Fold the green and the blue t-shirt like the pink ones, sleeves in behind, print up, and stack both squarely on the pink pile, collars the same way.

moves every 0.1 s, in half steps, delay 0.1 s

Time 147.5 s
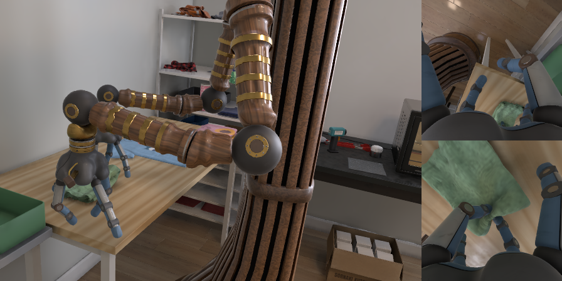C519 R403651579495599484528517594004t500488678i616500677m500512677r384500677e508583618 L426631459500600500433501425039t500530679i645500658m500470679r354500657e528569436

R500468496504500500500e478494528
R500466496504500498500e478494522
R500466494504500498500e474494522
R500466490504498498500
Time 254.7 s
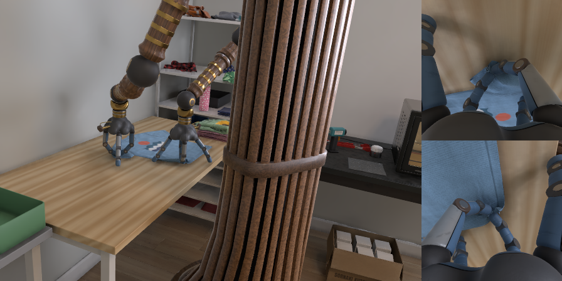C519 R478662642500600500516500401000t500486672i629500670m500504667r375500673e538522692 L406662646500600500402500479000t500513672i628500670m500495667r374500673e445551558

R500498506i491500505m500487495 Lt500485494i492500504m500514494
Rt500514494m500487495 Lt500485494i493500504m500513495
R502500504t500513495i495500502m500489496r499500499 Lt500487494i494500503m500512495
R502500506t500514493i496500502m500487494r501500500 L502500498t500486493i495500503m500514493
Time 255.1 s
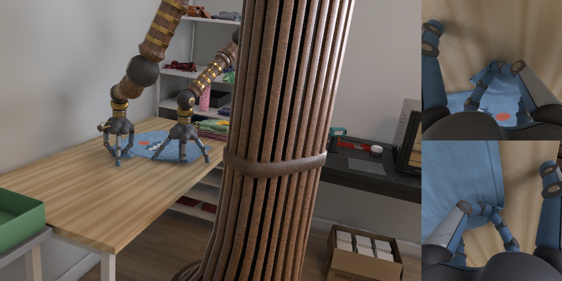C519 R478661643500600500516500401000t500487676i620500675m500505672r371500671e538522693 L405662646500600500402500479000t500512677i620500675m500494672r373500672e445551558

R502502506t500514492i496500501r502500501 Lt500485492
R502504506t500513492r504500502 Lt500486492
Rm500487492r505500503 Lm500515491
R502502502t500518488i501500500m500479485 Lt500482488m500522485
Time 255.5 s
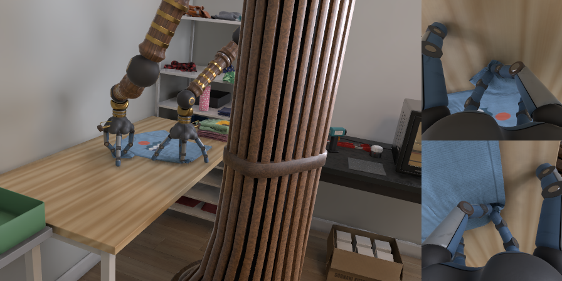C519 R478661644500600500516500401000t500488677i615500677m500506674r374500672e538522693 L405661646500600500402500479000t500511677i616500677m500493674r372500672e445551558

Rt500520487m500477483r504500502e494496500 Lt500481487m500524483
hold
Ri499500500m500476483
Rr502500501
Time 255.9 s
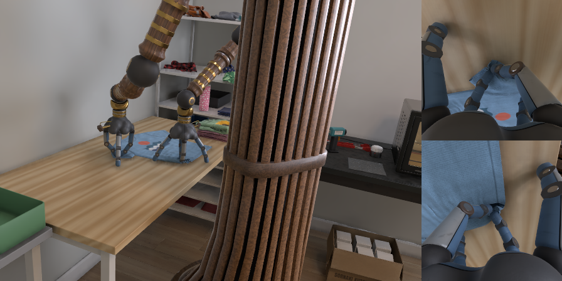C519 R478661644500600500516500401000t500488677i616500677m500506674r379500675e537521693 L405661646500600500402500479000t500511677i616500677m500493674r372500672e445551558

Rr503500501
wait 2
R502496498r503500501 L502488500
R500488496 L504476500
R500480494 L504466502
R500476492 L506460502
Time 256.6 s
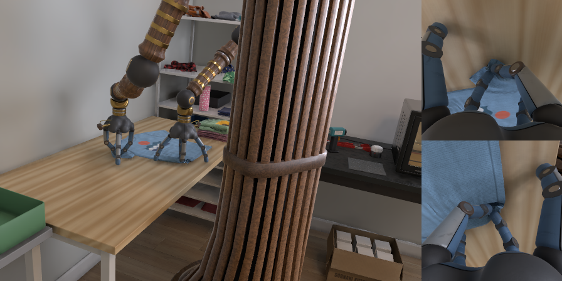C519 R478661644500600500516500401000t500488677i615500677m500506674r383500677e537521694 L405660646500600500402500479000t500511677i616500677m500493674r372500672e445551557

R498474490 L506456502
R496474486 L506454502
R496472484 L506452504
R496470482 L506448504
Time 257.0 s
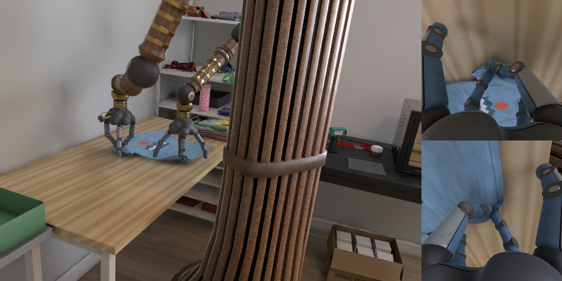C519 R477655642500600500516500401000t500488677i615500677m500506674r384500677e537519696 L406650647500600500402500479000t500511677i616500677m500493674r372500672e446551554

R494468480 L506444504
R494468476 L506442504
R494466476 L504440504
R494462478e484482504 L504438502
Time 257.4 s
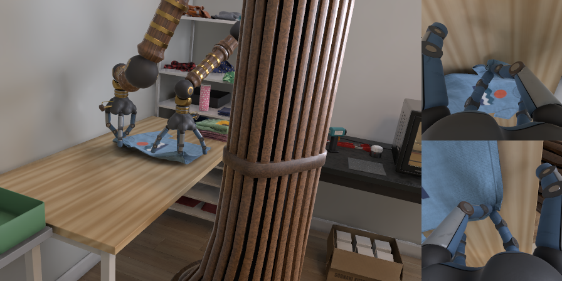C519 R475648638500600500516500401000t500488677i615500677m500506674r384500677e535516696 L407638648500600500402500479000t500511677i616500677m500493674r372500672e445551552

R494462480 L506438502
R494462480 L506438500e494498502
R494460480 L504438498
R496460484 L502440496
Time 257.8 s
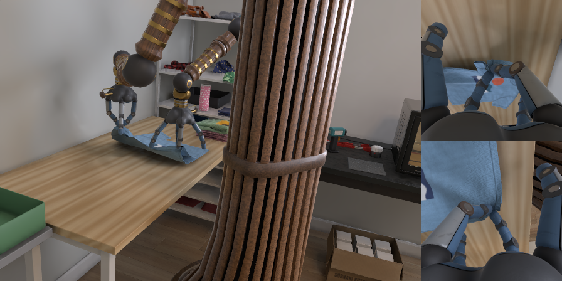C519 R473640633500600500516500401000t500488677i615500677m500506674r384500677e532513697 L407624648500600500402500479000t500511677i616500677m500493674r372500672e444550550

R498462484 L502442494
R498462486 L502442492
R496462486 L500444492
R498462488 L498448492
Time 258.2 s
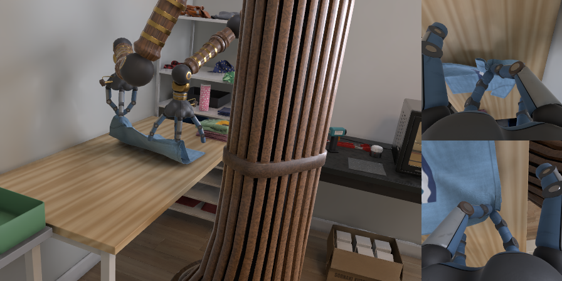C519 R472631630500600500516500401000t500488677i615500677m500506674r384500677e531510699 L407611647500600500402500479000t500511677i616500677m500493674r372500672e442549549

R500466488 L500452492
R500468490e490484506 L500456492
R498470490e490484504 L502460492
R498474492e492486504 L502464492
